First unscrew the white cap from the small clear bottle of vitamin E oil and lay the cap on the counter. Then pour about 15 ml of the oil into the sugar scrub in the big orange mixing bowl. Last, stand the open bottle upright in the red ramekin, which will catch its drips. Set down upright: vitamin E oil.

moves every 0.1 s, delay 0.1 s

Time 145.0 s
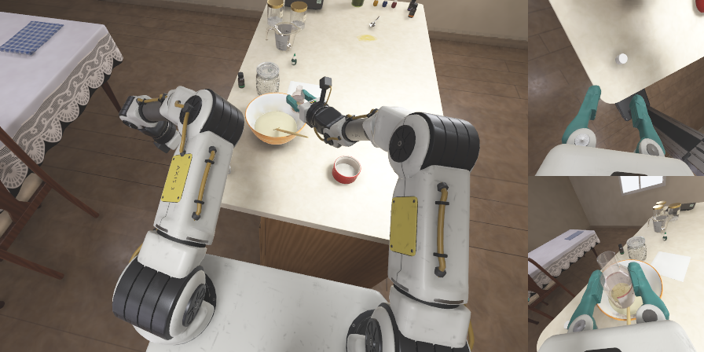C557 R528640409456520587589501545033e560573308 L446668382545588511562477425042e478587333

R551505474500507500500e525491488
R549515475500506500500e536502491
R545526476500505500500e542513494
R539537479500505500500e545526497
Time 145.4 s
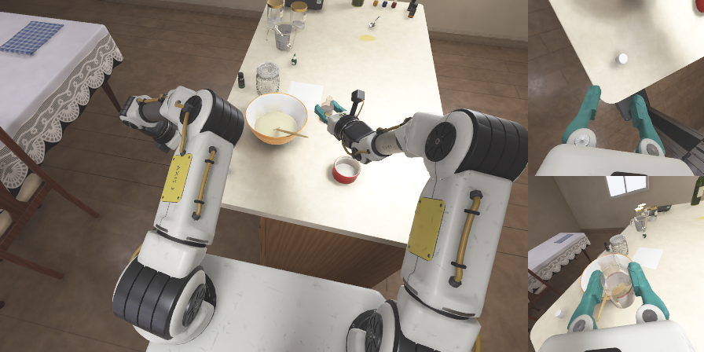C557 R548644400464520591593500536033e572572304 L446668382545588511562477425042e478587333

R533543482500504500500e546536498
R529547484500503500500e544543497
R527547485500503500500e541548495
R524544486500503500500e536548492
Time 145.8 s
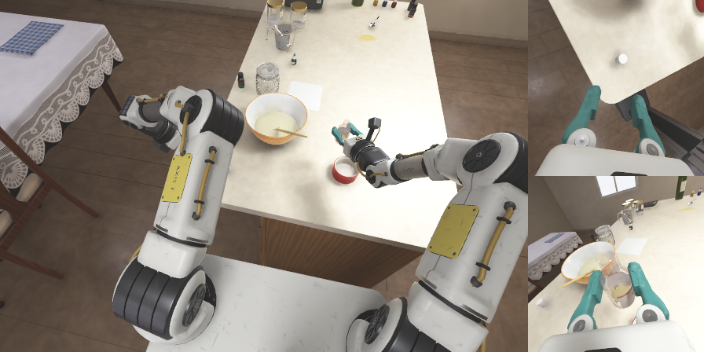C557 R561661393469520593595500531033e589587303 L446668382545588511562478425042e478587333

R521538488500503500500e530544489
R516529490500502500500e522535489
R511521492500502500500e516528490
R506511495
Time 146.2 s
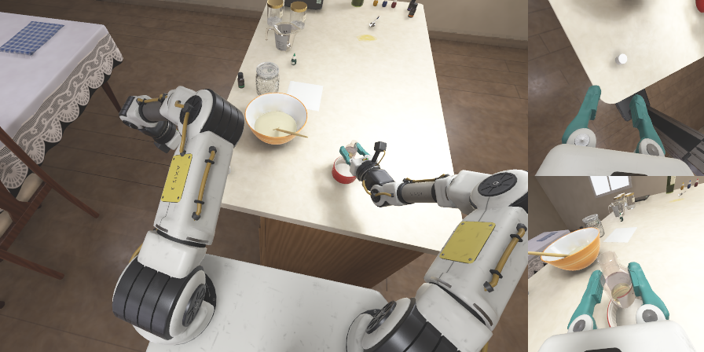C557 R568676389473520594596500528033e599601298 L446668382545588511562478425042e478587333

hold
hold
hold
hold
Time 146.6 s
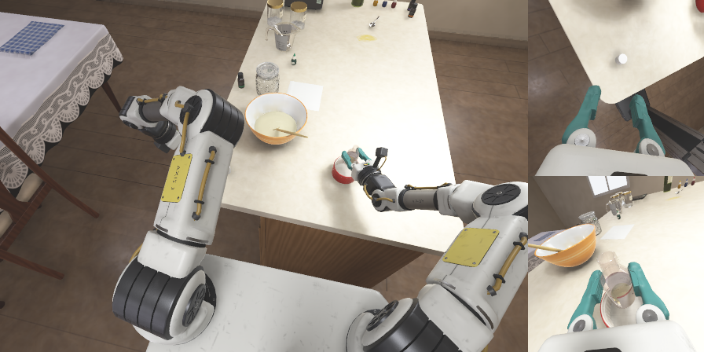C557 R569678389473520594596500527033e600603298 L446668382545588511562478425042e478587333

hold
R499499499
hold
hold
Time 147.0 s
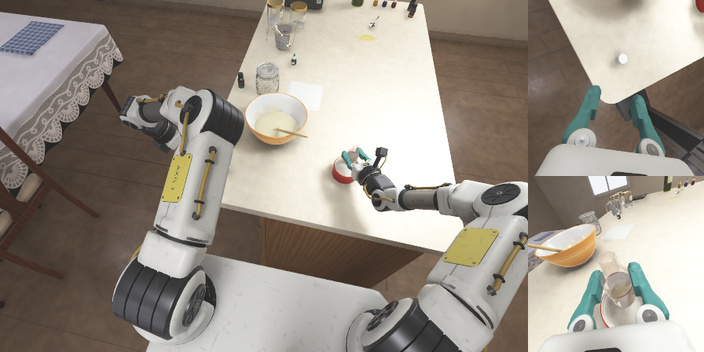C557 R569678389473520594596500527033e600603298 L446668382545588511562478425042e478587333

hold
hold
hold
hold
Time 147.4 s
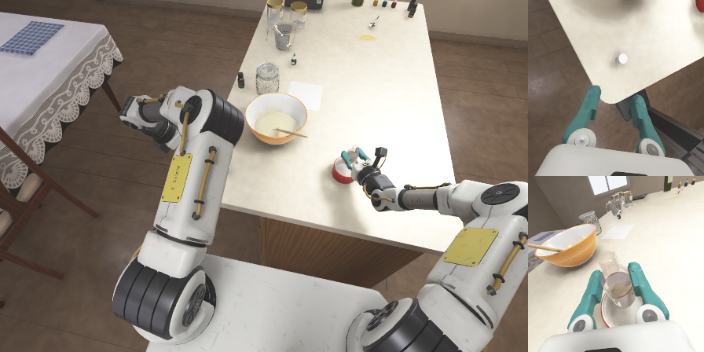C557 R569678389473520594596500527033e600603298 L446668382545588511562478425042e478587333

hold
R499508500e503513498
R499517500e505525497
R500524499e505531495
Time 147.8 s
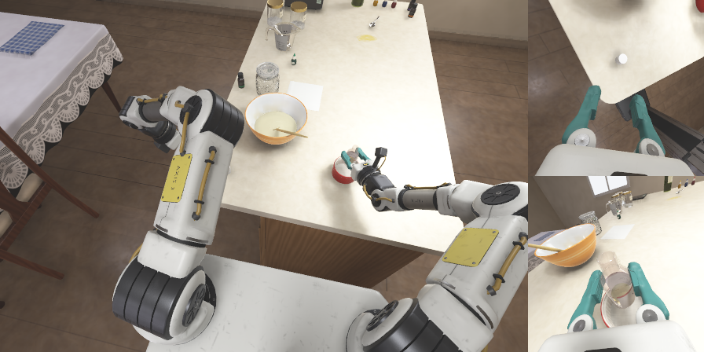C557 R569680389474521594596500527033e601607297 L446668382545588511562478425042e478587333

R500525498e504532494
R500524498e503531493
R499519499500500500512e502527493
R500510499
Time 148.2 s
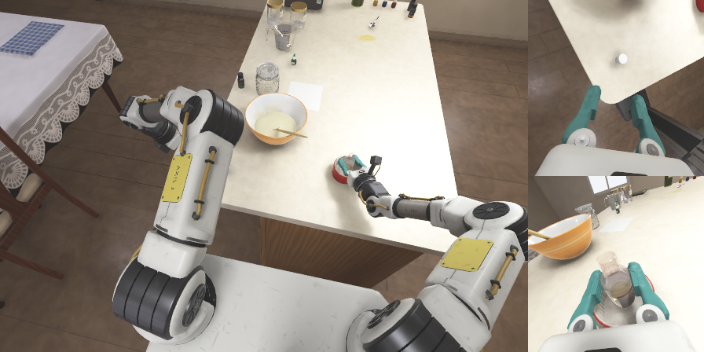C557 R569690389473520594596500527033e602619294 L446668382545588511562478425042e478587333

hold
R500499499
hold
hold
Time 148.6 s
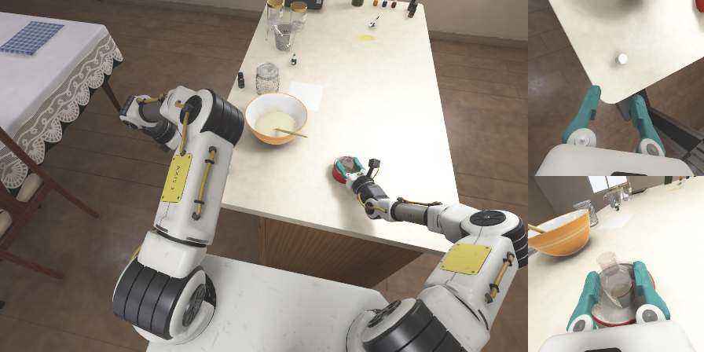C557 R569691389473520594596500527045e602620294 L446668382545588511562478425042e478587333

hold
hold
hold
R500495499
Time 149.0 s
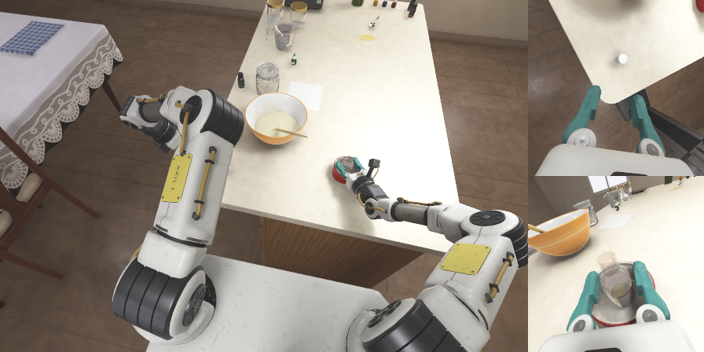C557 R569692389473520594596500527045e602620294 L446668382545588511562478425042e478587333

R500490498501500500513
R500483498
R500479496500500500500
R502475493497500499500
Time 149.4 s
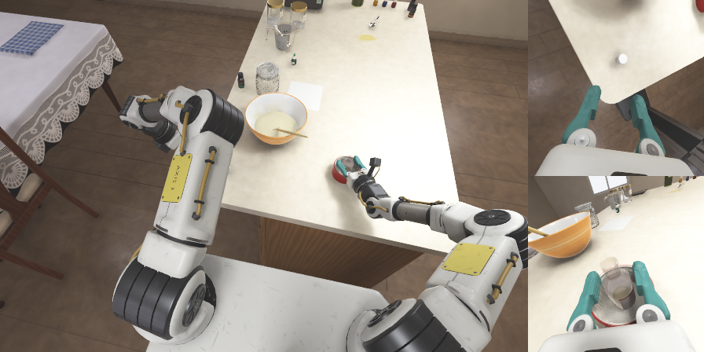C557 R569687389473520594596500527045e604616293 L446668382545588511562478425042e478587333

R503472488494500498500
R505469482491500497500
R506467476489499497500
R507468472488499497500
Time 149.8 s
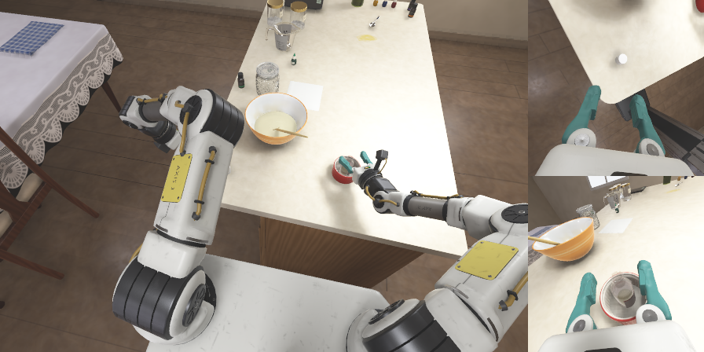C557 R570676383475529592596500527058e606599288 L446668382545588511562478425042e478587333

R507471472488500497500
R506477475490500497500
R505482479492500498500
R504488485494499499500
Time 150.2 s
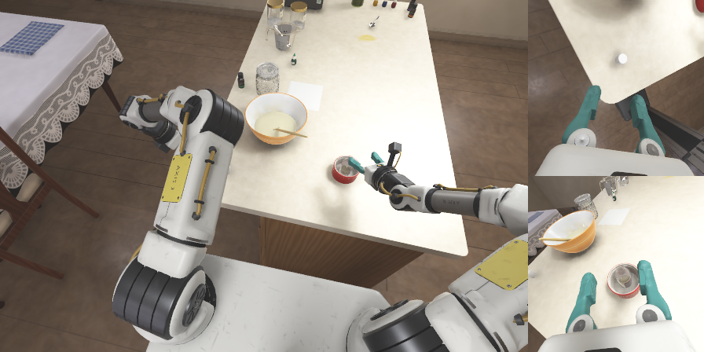C557 R573666373476543587596500527058e605582281 L446668382545588511562478425042e478587333

R503492491496499499500
R501496495
hold
hold
